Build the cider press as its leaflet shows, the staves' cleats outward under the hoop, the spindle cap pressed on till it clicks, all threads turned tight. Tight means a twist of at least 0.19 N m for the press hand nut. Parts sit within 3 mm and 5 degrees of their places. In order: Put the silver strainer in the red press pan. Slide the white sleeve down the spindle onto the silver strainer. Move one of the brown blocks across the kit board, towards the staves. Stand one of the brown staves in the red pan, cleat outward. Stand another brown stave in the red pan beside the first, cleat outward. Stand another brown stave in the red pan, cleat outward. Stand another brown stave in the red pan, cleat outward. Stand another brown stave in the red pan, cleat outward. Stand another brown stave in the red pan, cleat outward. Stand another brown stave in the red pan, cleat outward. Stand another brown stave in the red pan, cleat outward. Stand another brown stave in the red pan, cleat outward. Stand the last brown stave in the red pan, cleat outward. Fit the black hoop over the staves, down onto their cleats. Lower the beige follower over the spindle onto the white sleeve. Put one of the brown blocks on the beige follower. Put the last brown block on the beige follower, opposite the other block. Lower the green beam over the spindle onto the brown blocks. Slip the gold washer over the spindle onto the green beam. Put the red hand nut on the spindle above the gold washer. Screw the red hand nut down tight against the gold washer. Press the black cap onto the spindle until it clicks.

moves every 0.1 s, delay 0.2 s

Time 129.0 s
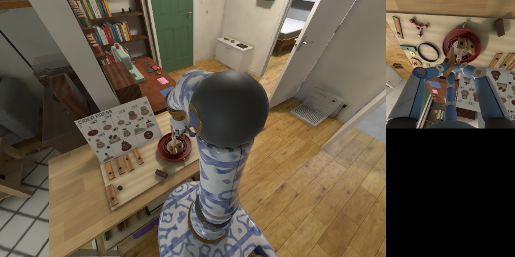C549 R491635371500596528400502494011t500486647i511507646m488507647e512529287

R513532518486517511500
R507543508486517510500
R504546503487514511500
R502542502491508513500
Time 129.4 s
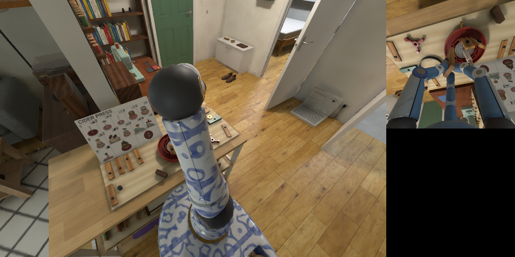C549 R500647381487599506404486524011t500486647i511507646m488507647e492539311

R503535502495503514500
R503528501498500513500e512516530
R501517501500499509500
R499507500
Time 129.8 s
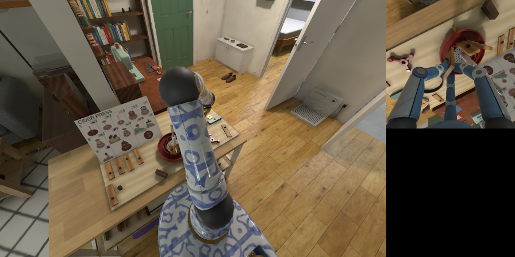C549 R501661382471596499409473533011t500486647i511507646m488507647e494547325

hold
hold
hold
hold
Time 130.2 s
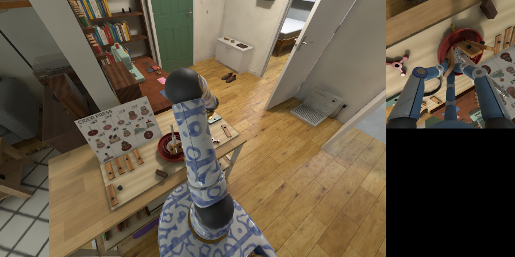C549 R501664383466594499411468532011t500486647i511507646m488507647e496550330

hold
R499499499
hold
R500500499
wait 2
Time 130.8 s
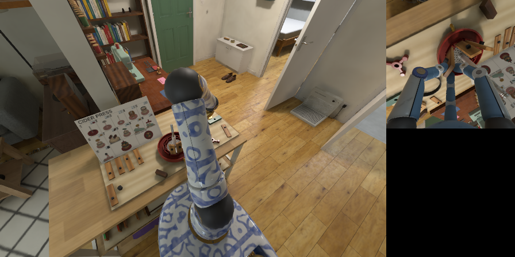C549 R501664382466594499411468532011t500486647i511507646m488507647e496549330

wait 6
R498502500502499505500
R497505500505498509500
R497506501504498507500
R497506501
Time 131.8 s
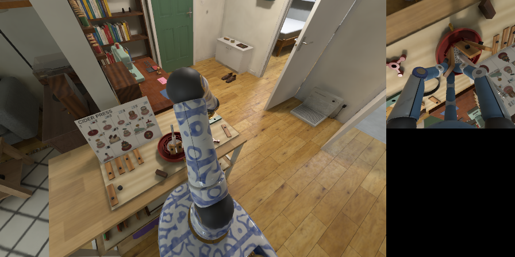C549 R500665382462592500412464531011t500486647i511507646m488507647e497549330

R498506500
R500505500
R502503499
R503502499
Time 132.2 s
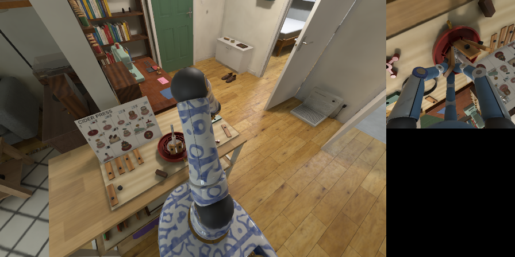C549 R499667383458591502413459528011t500486647i511507646m488507647e499551332

R504502501
R503501503500500499500
R495499503499501493500
R486496501499501487500
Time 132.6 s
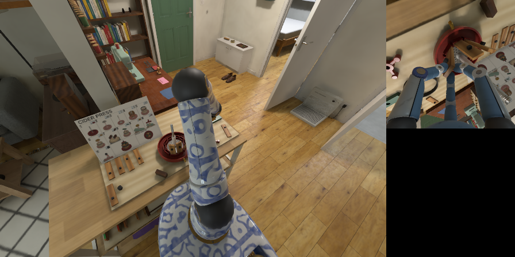C549 R500669383459591502413460528011t500486647i511507646m488507647e499552334

R479496500500501482500
R477497500500502481500
R477499500500502481500
R479500500500501483500
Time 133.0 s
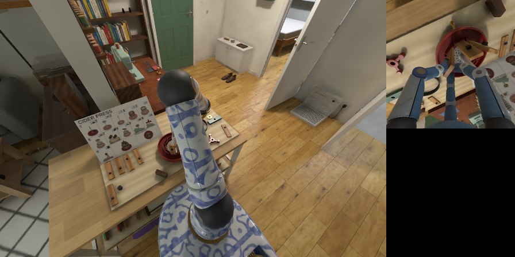C549 R495668383476597501407477530011t500486647i511507646m488507647e491550329

R483502500500500487500e466511487
R488502500500500491500
R494502499500500495500
R498501500
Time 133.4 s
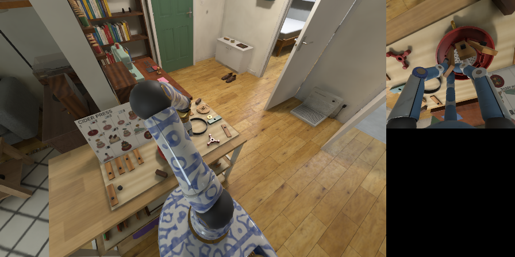C549 R487668383499600501405499531011t500486647i511507646m488507647e474554321

hold
hold
hold
hold
hold
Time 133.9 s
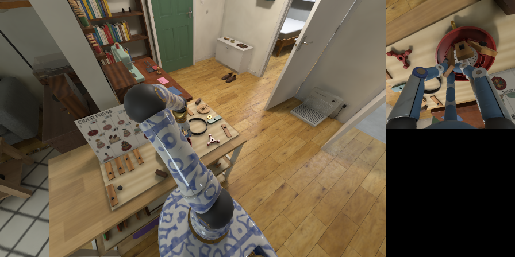C549 R487668383501600501405500531011t500486647i511507646m488507647e473555320

R501499500
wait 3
R499501500
R498503500500500499500
R497505501
R498505500
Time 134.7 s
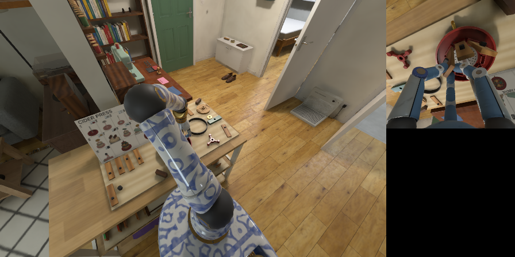C549 R486669383501600501405501531011t500486647i511507646m488507647e472555321

R499506500
R500506500501500501500
R500506500
R500504500500500501500
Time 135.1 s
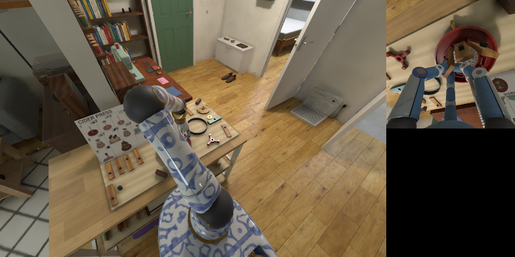C549 R486671383501600502405501531011t500486647i511507646m488507647e472556322

hold
hold
R500500500
hold
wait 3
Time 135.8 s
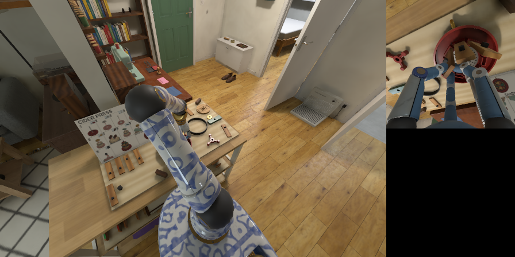C549 R486672384500600502405500531011t500486647i511507646m488507647e472556322

hold
R499500499t500496500i504502500m496502500
Rt500493498i506503500m494503500
R500500500t500493498i506503499m494503499
Rt500493498i505503500
Rt500491501i501500501m500500501
Rt500494502i499499501m502499501
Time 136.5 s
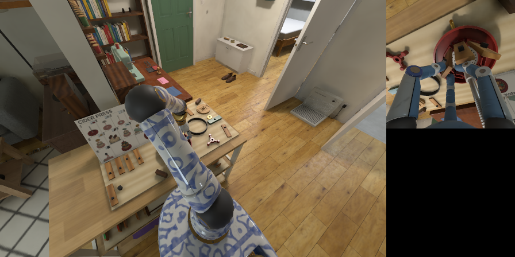C549 R486672383500600502405500531024t500478645i517510645m483510646e472556322

Rt500498502i498498501
hold
Ri499499500
hold
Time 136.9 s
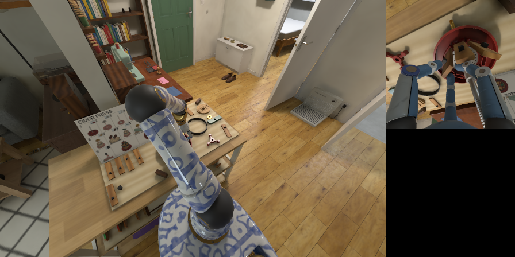C549 R486672383500600502405500531026t500473646i516509647m484509647e472556322

hold
R500490500t500488494i503502486m497502486
R500479498t500492490
R502470492500499500500t500497487
R503467485500498499500t500506492
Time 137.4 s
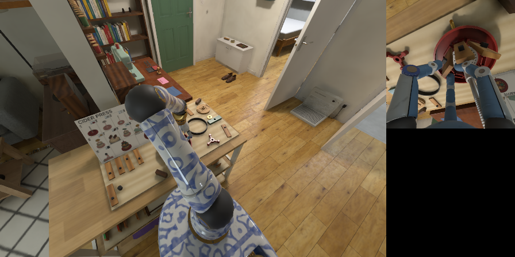C549 R486671383500600502405500531026t500471645i515508643m485508644e473555321

R502467478500497499500t500506496
R499471473499496500500t500505498
R490478475499495500500t500506499e507484472
R477486480499495499500t500506500
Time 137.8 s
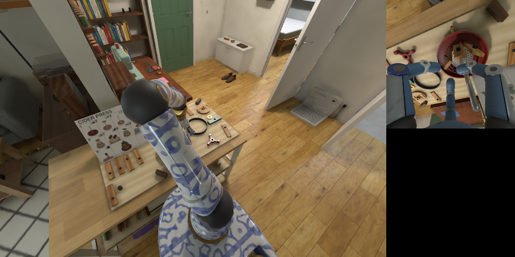C549 R486658378501600503404500529031t500471634i518511633m482510633e477546312

R461493485499495499500t500503499i498498498m502499498
R449498487499495500500t500504498i494497497m506497497
R443500487499494500500t500501500i499499500m501499500
R441501487500494500500t500502499i498499499m502499499e479510488
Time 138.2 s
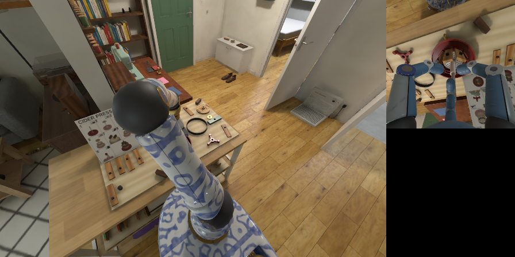C549 R477651369501600502402500522027t500477633i518510632m482510632e478542301

R440504488500494501500t500500501i503502502m497502502e476513490
R441509489499494501500e475516494
R444518493499493501500e473521501
R447528496500492501500
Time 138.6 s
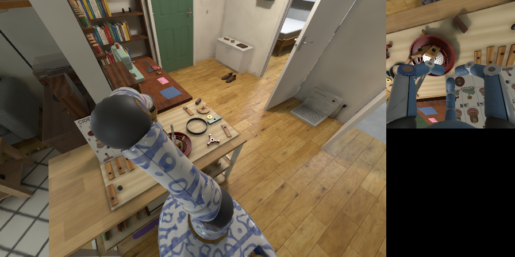C549 R450652363501600501401501513023t500479632i516509632m484509632e466548296

R455539501500493501500
R463546505500493501500
R471552509500494501500
R477555511500494502500e478541522
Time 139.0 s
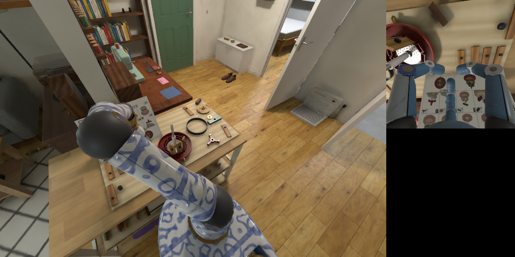C549 R429665362502600501400502502025t500479632i518510633m482510633e454561300

R482554512500494502500e482541521
R484549511500495502500e486539520
R488537509500496501500
R492526506
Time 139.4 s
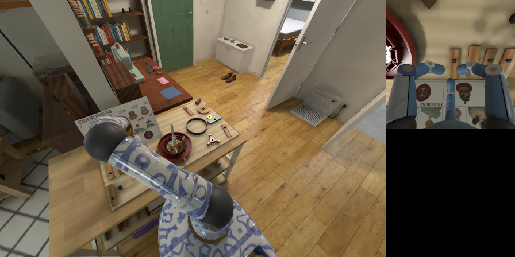C549 R419688366501600500400501493025t500479632i518511633m482510633e446578308

R496513504
R499504502
hold
hold
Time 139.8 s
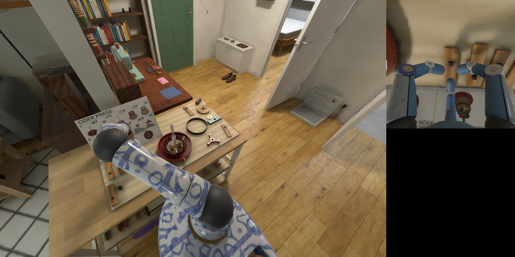C549 R416697368501600500400501490025t500479632i518510633m482510633e444584311

hold
hold
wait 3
R501510499500501501500
R501519499500503501500
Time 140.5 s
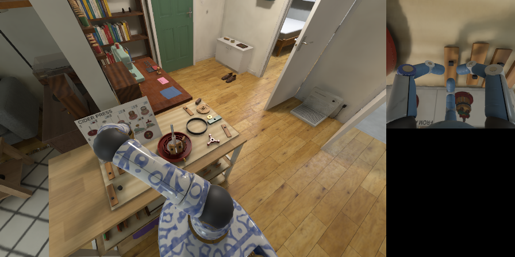C549 R416697369501600500400501490025t500479632i518510633m482510633e444584311

R501521499
R500518499
R500510499
hold
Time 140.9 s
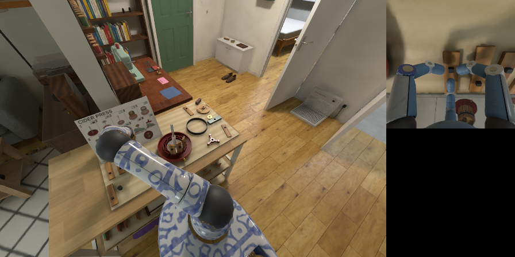C549 R416704368500600500400500493025t500479632i518510633m482510633e444587313

hold
hold
R500501501
hold
R500501500
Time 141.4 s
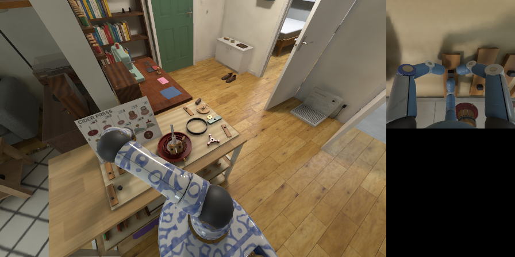C549 R416706368500600500400500493025t500479632i518510633m482510633e443589313

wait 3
Rt500506500i496497500m504497500
hold
Ri495497500m505497500
Rt500504500i495497500m505497500
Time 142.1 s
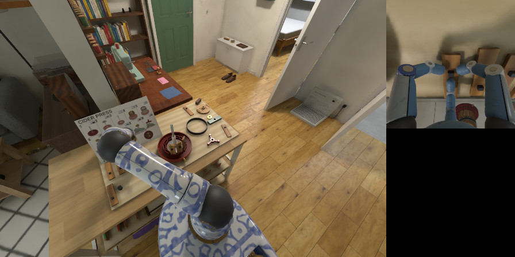C549 R416706368500600500400500493023t500480632i517510633m483510633e443589313

Rt500503500i495497500m505497500
Rt500504500i500500499m505497500
Rt500500499i499499499m501500499
Rt500503498i494497496m504498496
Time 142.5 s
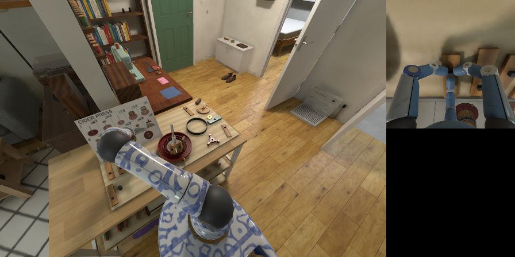C549 R416706368500600500400500493011t500487633i512507634m489506634e443589313

Rt500505496i490494494m507496494
Ri491495494
R500494500
R500483500
R502475496499503501500
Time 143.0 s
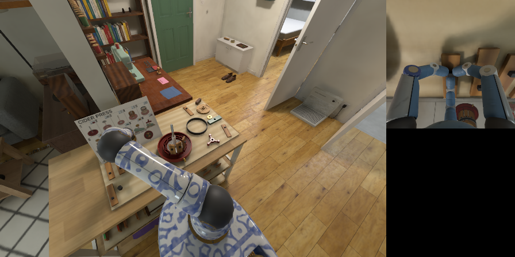C549 R416706368500600500400500493009t500487632i511506632m490506632e443589313

R506474490497507501500i493495495
R512476479494513501500e506474488
R518476466491520502500i492494494m508496494e509469485
R525478459489525501500t500506496i491494493m509495493e513466486
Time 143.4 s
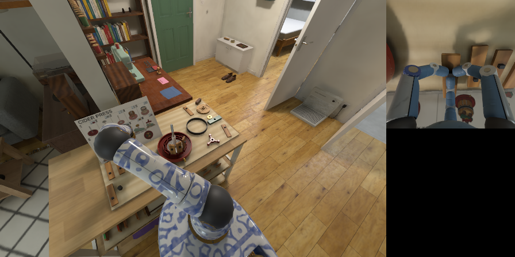C549 R418696365498600498400498500009t500487632i511506632m490506632e446579310

R532481459486528500500t500507496i490493493m510495493e516469492
R540488465485530499500e517476501
R549497475484530498500e516485512
R553505484484528497500i489494492
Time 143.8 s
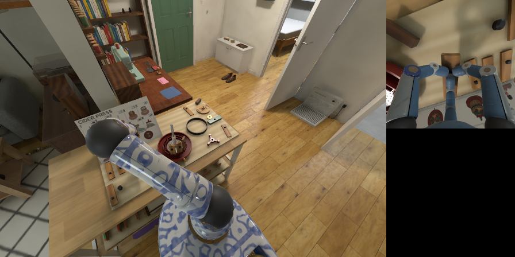C549 R429688348492598483407499537008t500487632i511506632m490505632e452566306

R551510490485525496500
R541513495488519496500
R528515501492512497500t500506497i491494494m508496495
R516517504496506498500t500505497i492495495m507496496
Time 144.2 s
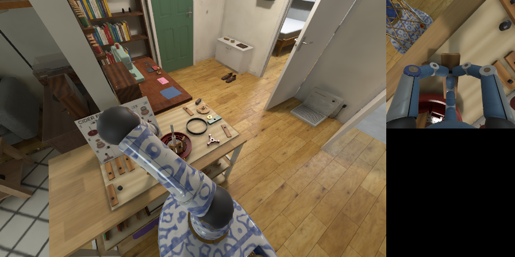C549 R449690341486593467428513568008t500487632i511506632m490505632e457566316

R508518506i493495495m506496496
R504514506
R501507503
hold
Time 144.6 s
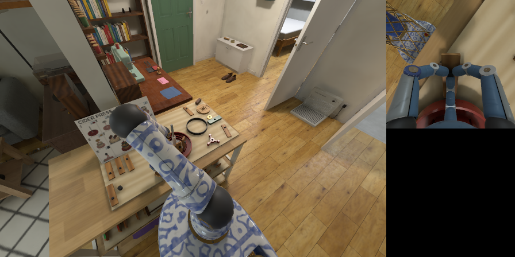C549 R455696342485592463434519573009t500487632i511506633m490505632e458571321

R500500500
hold
hold
Re512494509
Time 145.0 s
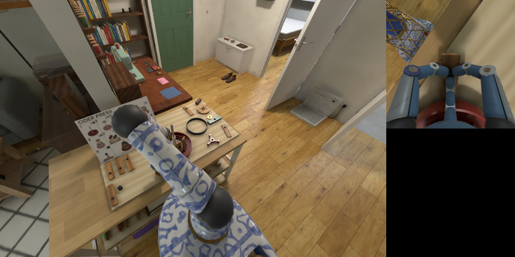C549 R456698343486592464434519573009t500487632i511506633m490505632e457572323

Re521490515
Rt500504497m506497496e523490516
Rt500502499i497498498m503499499e517493512
R500499501t500499500i500501500m499500500
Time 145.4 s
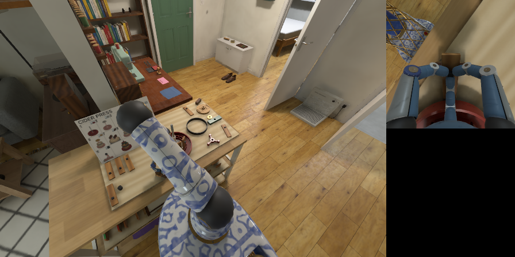C549 R456698343486592464434519573009t500487632i511506633m490505632e462570326

Ri501501500m499501500
Rt500499500i501501500m498501500
Rt500498500i502501500m498501500
Rt500496500i503502500m497502500
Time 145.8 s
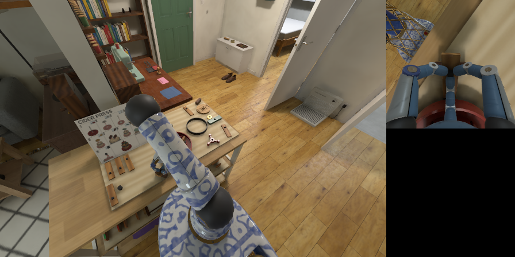C549 R456698344486592464434519573013t500485633i513507633m489506633e466568329

Rt500491500i508505500m491505500
Rt500492500m491506500
hold
hold
hold
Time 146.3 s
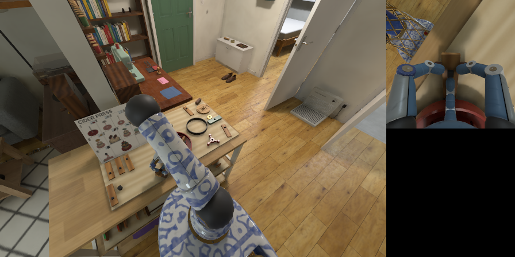C549 R456698344486592464434519573030t500476633i520512633m481511633e466568329

hold
hold
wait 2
R500499500
R501493502
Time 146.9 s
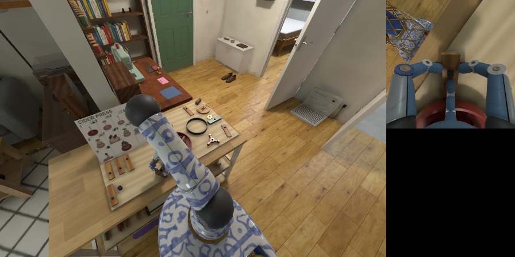C549 R456698344486592464434519573034t500475633i521512633m479512633e466568329

R502485505
R502484505503497500500
R501487502506493501500
R499492497511487500500
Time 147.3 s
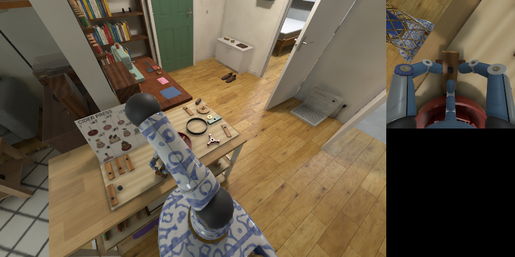C549 R456693345486593465433517572034t500475633i521512633m479512633e467564327

R498493494516481500500
R496494492519477499500
R496494492520475497500
R496494492520474495500
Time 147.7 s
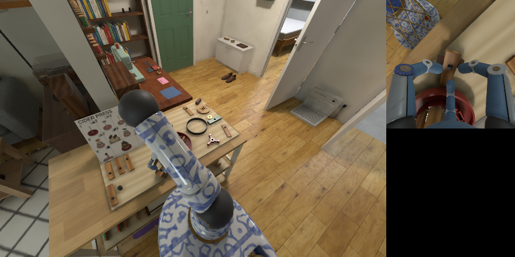C549 R456691344492598482417504555034t500475633i521512633m478513633e468557318

R497494491520473493500
R497495491519473491500
R496496490519474490500
R496498490518474488500
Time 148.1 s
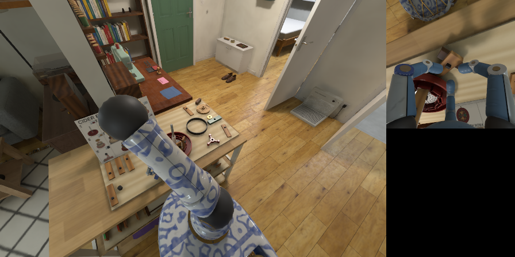C549 R455688341502600506403500524034t500475633i521512633m478513633e465552307

R497500490517474485500
R497502491517475483500
R497503492517476482500
R498504492516477481500
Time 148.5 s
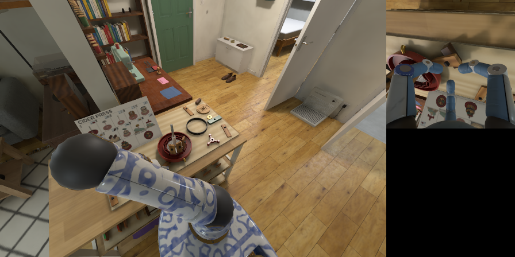C549 R454688338513592536403520484034t500475633i521512633m478513633e452559275

R498505492515477479500
R497506492515478477500
R497507492514480476500
R498508492513482475500e512567439
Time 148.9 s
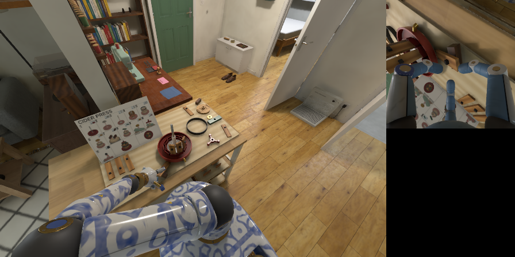C549 R453689335522577560423552462034t500475633i521512633m478513633e447580244

R498508493513483474500e517566449
R498508492512484473500
R499508493511487474500
R499507495509490478500
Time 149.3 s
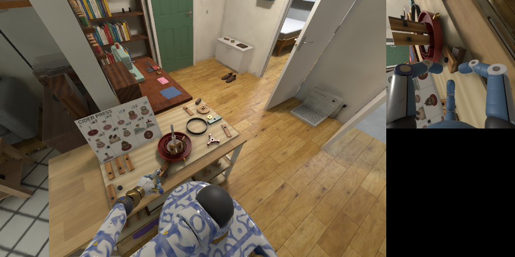C549 R452691333529555578460582458034t500475633i521512633m478513633e453606223

R499505497506493484500
R500503499503497491500
R500501499501499497500
R500500500
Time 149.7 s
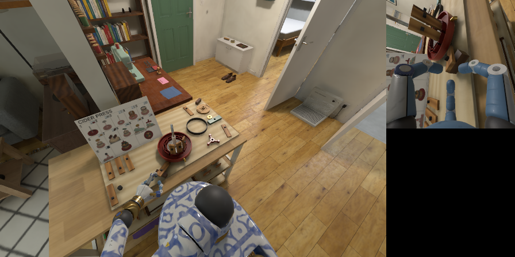C549 R451693331532540586485592463034t500475633i521512633m478513633e457617219

hold
hold
hold
hold
hold
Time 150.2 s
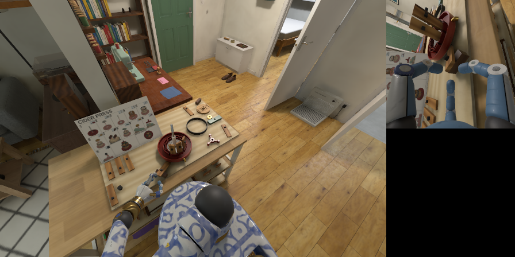C549 R451693331532539586486592464034t500475633i521512633m478513633e457618219

Re483474518
Re475463528
Re477464530
Re481470529
Re482472532
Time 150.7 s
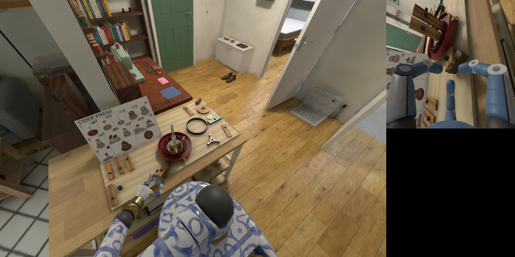C549 R452693331532539586486592464034t500475633i521512633m478513633e452610224

Re482473537
R499499500e483474542
Re484476548
Re486479552
